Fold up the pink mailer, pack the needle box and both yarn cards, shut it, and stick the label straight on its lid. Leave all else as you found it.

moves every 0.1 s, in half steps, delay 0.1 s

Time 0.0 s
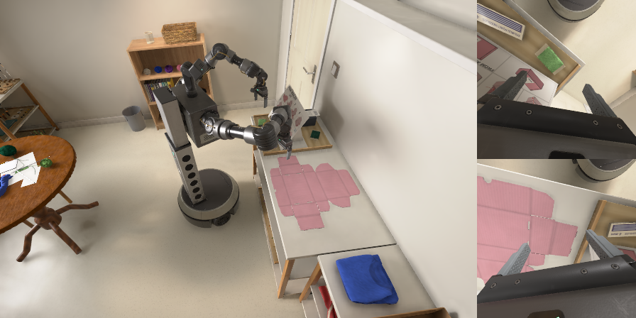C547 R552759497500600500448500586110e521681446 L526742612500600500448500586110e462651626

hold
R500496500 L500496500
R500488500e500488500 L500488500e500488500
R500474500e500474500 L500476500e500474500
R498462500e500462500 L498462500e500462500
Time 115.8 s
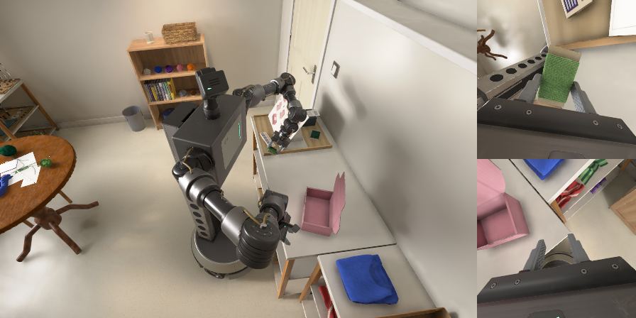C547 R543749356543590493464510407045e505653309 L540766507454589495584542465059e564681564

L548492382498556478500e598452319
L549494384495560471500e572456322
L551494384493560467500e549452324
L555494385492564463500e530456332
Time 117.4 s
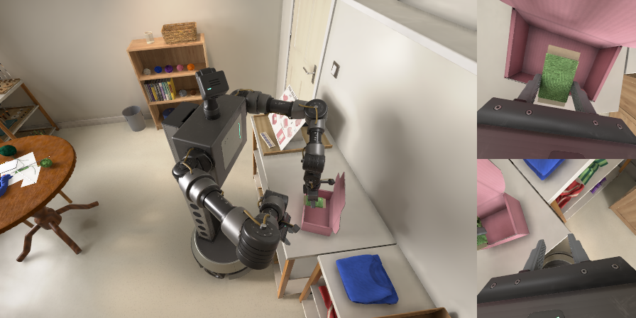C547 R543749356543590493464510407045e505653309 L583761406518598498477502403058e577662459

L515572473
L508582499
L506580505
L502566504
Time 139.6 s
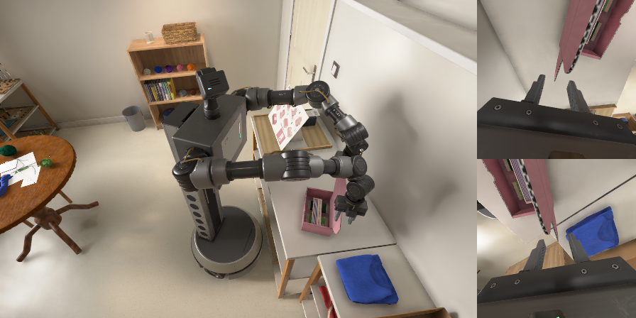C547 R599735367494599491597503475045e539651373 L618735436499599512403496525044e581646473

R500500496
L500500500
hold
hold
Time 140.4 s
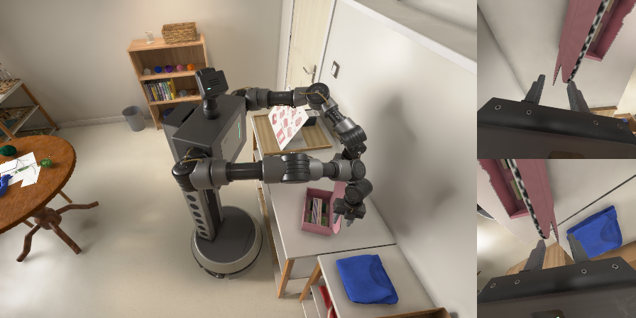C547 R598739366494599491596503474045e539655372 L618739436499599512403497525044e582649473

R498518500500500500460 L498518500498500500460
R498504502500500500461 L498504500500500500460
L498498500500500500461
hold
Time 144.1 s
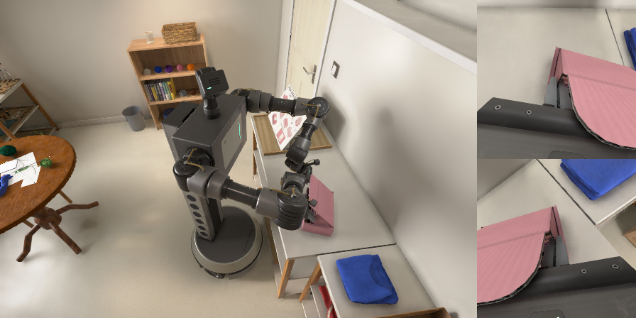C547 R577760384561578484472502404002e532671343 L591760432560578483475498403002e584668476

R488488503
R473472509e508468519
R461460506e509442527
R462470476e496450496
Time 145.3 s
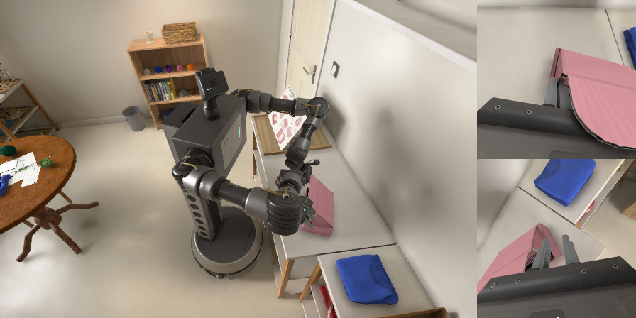C547 R570740370554582481440522423026e525649332 L591760432560578482475498403002e584668477

R540416546546572498540e499426548
R542430560548574499540e505442557
R543454576546572500540e516472562
R541484592544570500500
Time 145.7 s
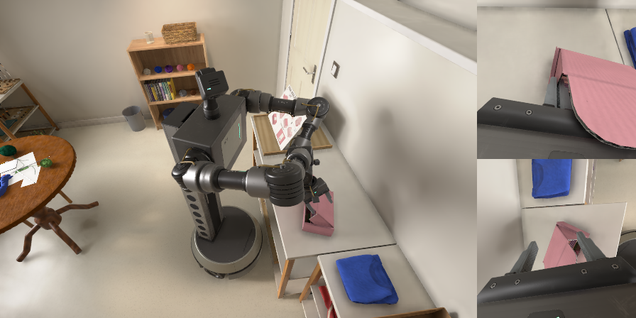C547 R579723380545588483412540474084e526633344 L591760432561578483475498403002e584668477

R539510600540564498500
R535526600526542499500
R532528589
R520532558
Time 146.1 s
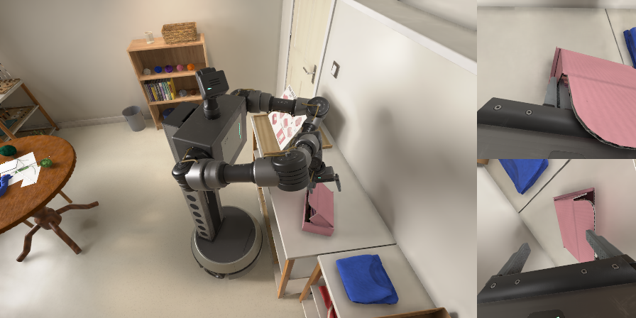C547 R586722398539591488411541522110e533638358 L591760433560578482475498403002e584668477

R510532525
R502524502
hold
hold
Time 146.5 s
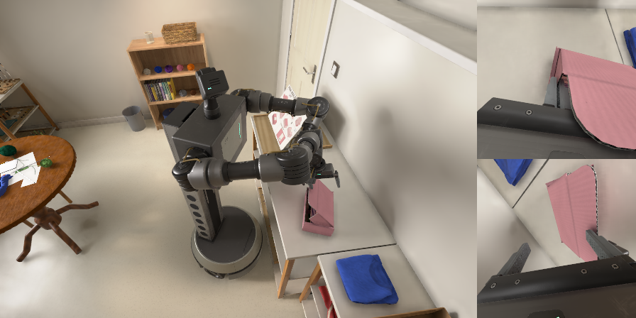C547 R590729408539592489412540525110e536643366 L591760433560578482475498403002e584668477

hold
hold
hold
R500500500
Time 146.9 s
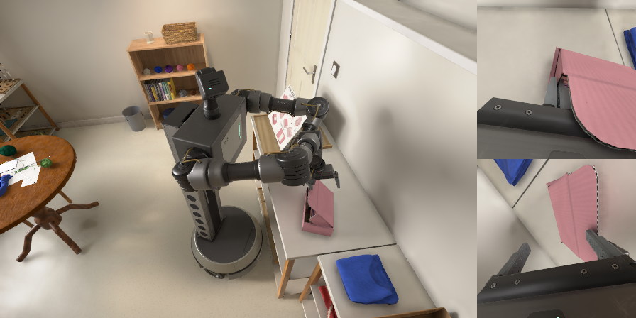C547 R590729407539591489412541525110e536643366 L591760432560578482475498403002e584668477

R500500502
hold
hold
L500500502502502500522
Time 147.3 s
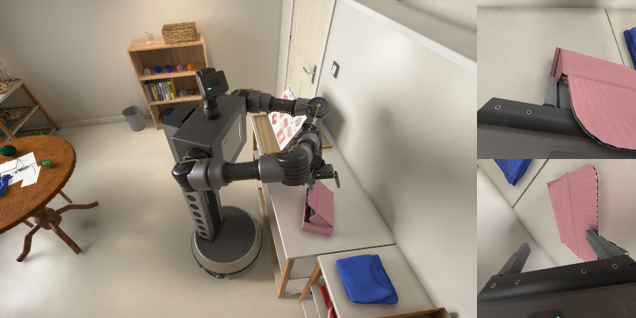C547 R590729408539591489412541525110e536643366 L591760432560578482475498403002e584668477

L500500504504504498500
L496496504504504498500e497486486
L487486505e492472479
L473470507e489464467
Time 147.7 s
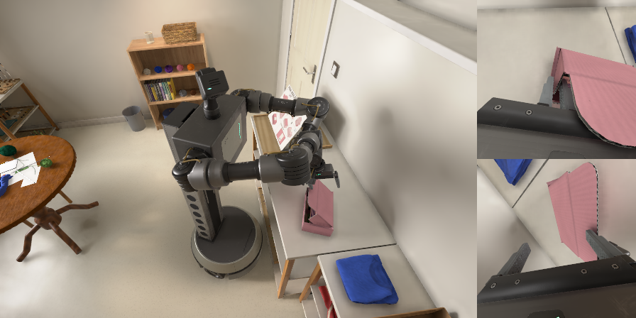C547 R590729408539591489412540525110e536643366 L591760433561578483473500404020e584667476

L464460517e487464467
L480470540e500474504
L507488569500498502500e518486564
R502500502 L533506596495484512500e531496634
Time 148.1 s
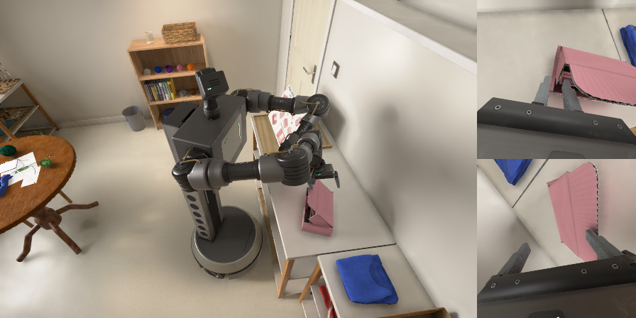C547 R589729408539591489412541525110e536643366 L585753437561577483472500404024e583660472

L546514603490466525500e529500674
L552522567484442545500e515502658
L554526521478422560540e502502609
Re498496502 L553526489476414566540e500514562
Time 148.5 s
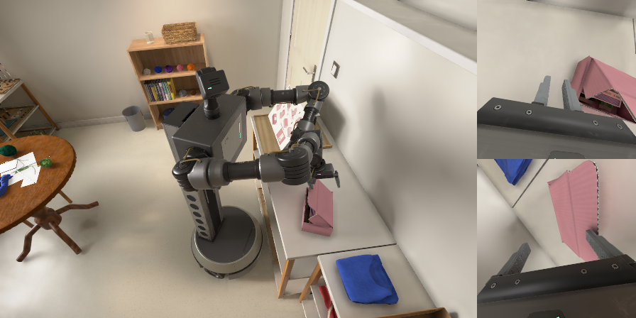C547 R590729408539591489412541525110e536643366 L594756455549586491497491400024e588659502

L552524477475410568540
L542524464475412568540
R498504502 L531524451473412568540
R487514505 L514518435475412568538
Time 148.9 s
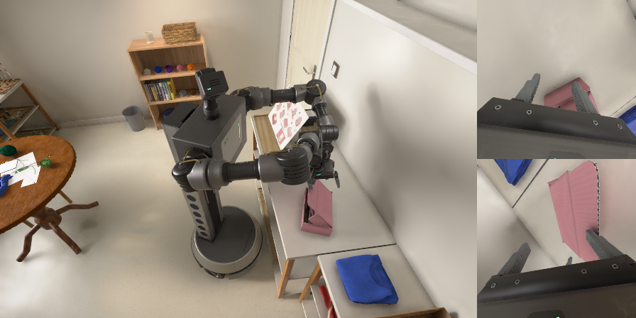C547 R590729408539591489412540525109e536642366 L604762451508599493562489422070e588665510

R475526508 L501518426478416562500
R469536509 L487528426484446541500
R469540509 L482540440
R469542509 L483540464
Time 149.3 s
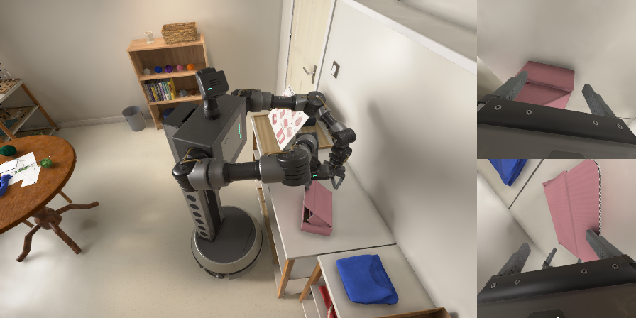C547 R586732409539591489412541525109e536645366 L606765439477594474593513464108e587678502

R471544507 L491528487500500498500
R475546506 L498516500
R477548506
R482548504 L498510500
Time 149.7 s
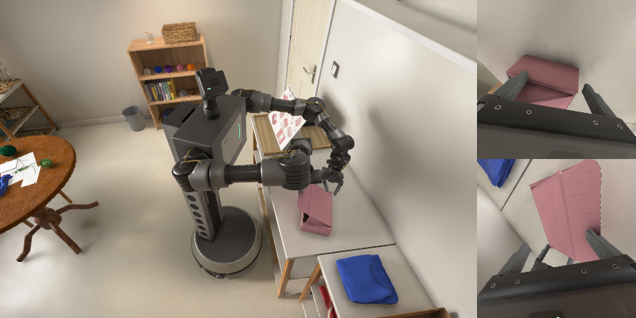C547 R580742411539591489412541525109e538651367 L603771432475593472593515468108e587682498

R484550502e505530509
R488550503
R490550503
R492550501
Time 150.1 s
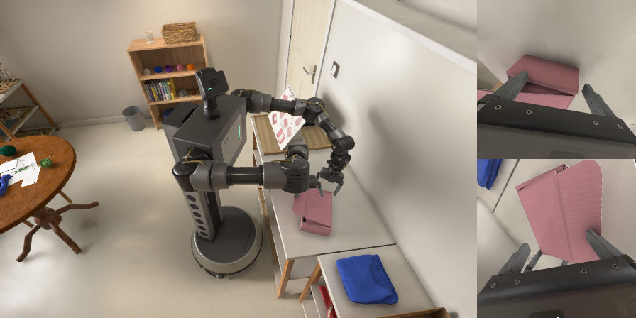C547 R576753412539591489412541525109e539658368 L603771432474592472593516468108e587682498

R494550501500500500500
R498548500498500496500 L500510502
R502544500499500494500
R508538499
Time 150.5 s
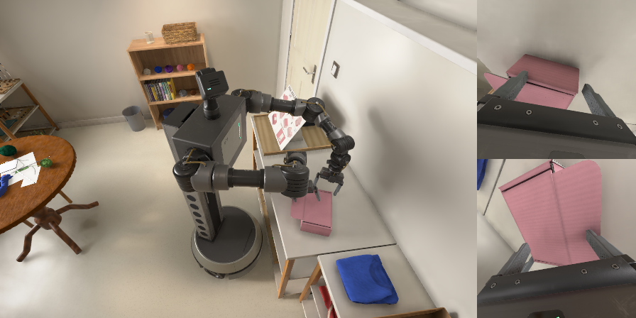C547 R575763412540591489413542525110e540666370 L603771432474592472593516468108e587682498

R512538497
R517534496
R517524496
R502492498500500502500
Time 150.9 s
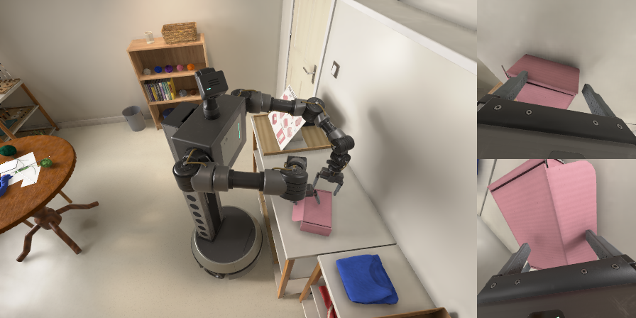C547 R577769412541590489413543525109e540672370 L603771432474592472593516468108e587682498

R483464504501500506500
R469454509506500521500
R461462510511500535500
R467464507512500541500
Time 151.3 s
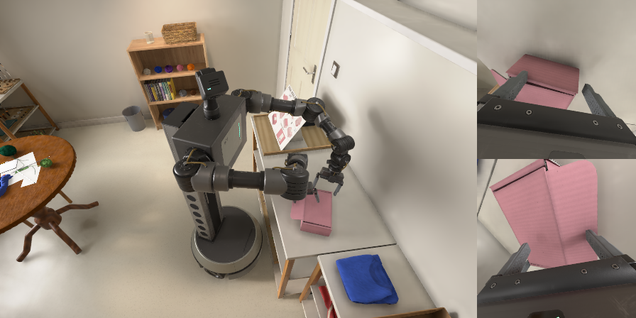C547 R574764413534593490410536525110e539668369 L603771432474592471593516468108e587682498

R483464506512500539500
R496472502507500529500
R498484502504500517500
hold
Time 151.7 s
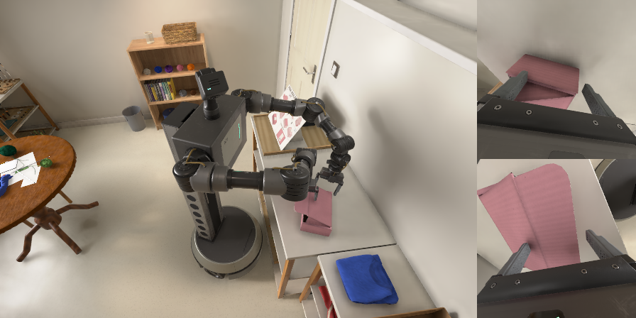C547 R569758414509600498404510527110e539664366 L603771432474592472593516468108e587682498

hold
hold
R511498493501500506500 L496508502500500496491
R519498488503500512500 L492508503
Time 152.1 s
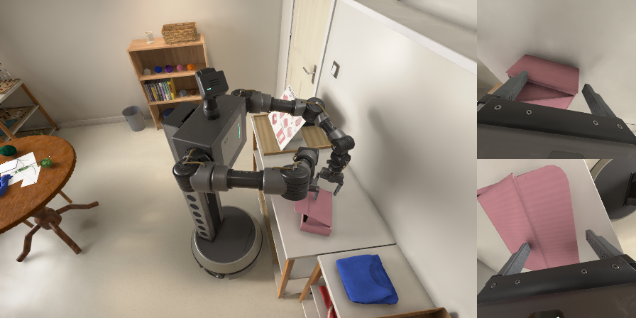C547 R569757414507600498404507527110e539663366 L603771432474592472593516468108e587682498

R529500487501500508500
R533504489498500498500
R533508489497500488500
R533508491496500482500
